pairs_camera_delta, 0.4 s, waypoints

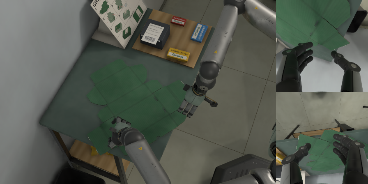R 221 54 1678, -17 42 89, -46 77 -45, 62, tips 0 -40 145, 23 39 146, 0 39 147, -23 39 147. L -98 169 1612, -31 1 95, -46 88 -16, 50, tips 0 35 145, 23 -33 147, 0 -33 147, -23 -33 147. Base. Camera 2371, -5 -51 -86

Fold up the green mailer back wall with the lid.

R: position x=-58 y=-125 z=+74 rotation rx=+8.3 ry=+4.7 rz=+7.2 grip=+1 thumb thumb_x=+0 thumb_y=+0 thumb_z=+0 index index_x=+0 index_y=-1 index_z=+0 middle middle_x=+0 middle_y=+0 middle_z=+0 ring ring_x=+0 ring_y=+0 ring_z=+0 | L: position x=-103 y=-51 z=+39 rotation rx=-7.9 ry=-17.9 rz=+19.7 grip=-1 thumb thumb_x=+0 thumb_y=+0 thumb_z=+0 index index_x=+0 index_y=+0 index_z=+0 middle middle_x=+0 middle_y=+0 middle_z=+0 ring ring_x=+0 ring_y=+0 ring_z=+0 | base forward=+0 left=+0 turn_left=+0.0
